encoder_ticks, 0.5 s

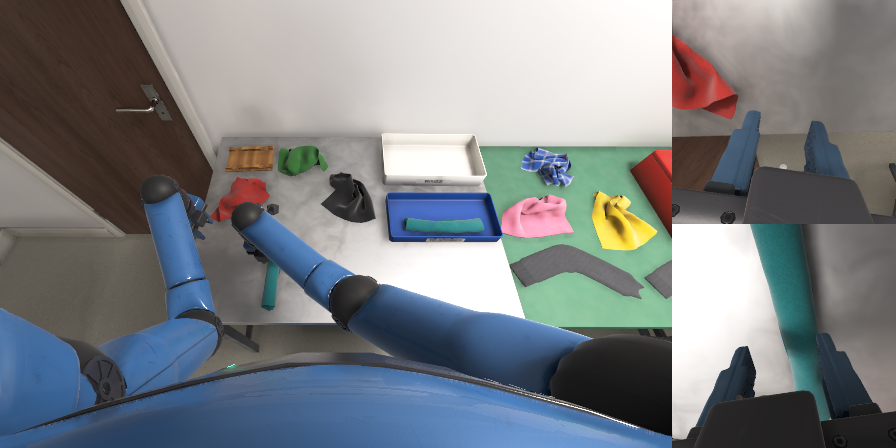R joints -49 35 51 -3 -90 -127, 444 178 60, -1 -9 -100, 7 99 -9, 54. L joints 22 14 93 4 -99 -130, 516 382 111, 15 -1 -99, -94 32 -14, 40. Torso joints 806. Base. Head 0 60. Camera 97 0 865, 50 0 -87, 0 -100 0
1496,2442,2631,2014,1026,598,54,2304,2204,3105,2088,922,565,40,806,0,0,2048,2047,2733

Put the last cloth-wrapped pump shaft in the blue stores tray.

1487,2465,2579,2012,1055,600,54,2304,2204,3105,2089,922,565,40,806,0,0,2048,2047,2733
